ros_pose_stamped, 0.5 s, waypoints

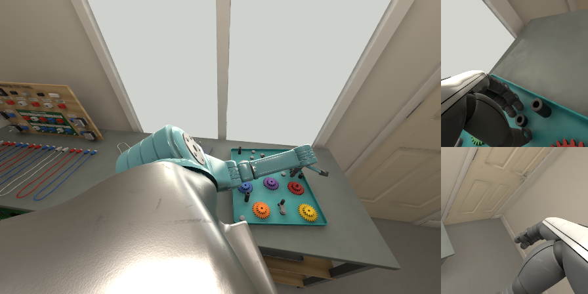R 459 -111 506, 0 0 -100, 100 0 0, 96, tips 15 -12 123, 21 106 124, 4 106 125. L 566 395 19, 1 0 -100, -68 -73 -1, 28, tips 15 -25 124, 24 -68 125, 6 -68 125. Base. Head 71 42. Camera 93 79 577, 24 71 -66, 95 -32 0
right_pose: {position: {x: 0.4592, y: -0.1112, z: 0.5056}, orientation: {x: -0.707, y: -0.707, z: 0.000, w: 0.000}}
right_gripper: {position: 0.0960}
right_thumb: {thumb_x: 0.0150, thumb_y: -0.0120, thumb_z: 0.1231}
right_index: {index_x: 0.0212, index_y: 0.1056, index_z: 0.1243}
right_middle: {middle_x: 0.0040, middle_y: 0.1063, middle_z: 0.1253}
left_pose: {position: {x: 0.5662, y: 0.3947, z: 0.0187}, orientation: {x: -0.930, y: 0.367, z: -0.002, w: 0.002}}
left_gripper: {position: 0.0277}
left_thumb: {thumb_x: 0.0151, thumb_y: -0.0252, thumb_z: 0.1242}
left_index: {index_x: 0.0241, index_y: -0.0680, index_z: 0.1253}
left_middle: {middle_x: 0.0063, middle_y: -0.0679, middle_z: 0.1252}
base: {forward: 0.0000, left: 0.0000, turn_left: 0.000}
head: {pan: 1.243, tilt: 0.727}

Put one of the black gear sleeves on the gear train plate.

right_pose: {position: {x: 0.4592, y: -0.1111, z: 0.5056}, orientation: {x: -0.707, y: -0.707, z: 0.000, w: 0.000}}
left_pose: {position: {x: 0.5660, y: 0.3946, z: 0.0180}, orientation: {x: -0.930, y: 0.367, z: -0.002, w: 0.002}}
left_gripper: {position: 0.0136}
left_thumb: {thumb_x: 0.0161, thumb_y: -0.0368, thumb_z: 0.1223}
left_index: {index_x: 0.0233, index_y: -0.0605, index_z: 0.1245}
left_middle: {middle_x: 0.0064, middle_y: -0.0604, middle_z: 0.1244}
base: {forward: 0.0000, left: -0.0001, turn_left: 0.000}
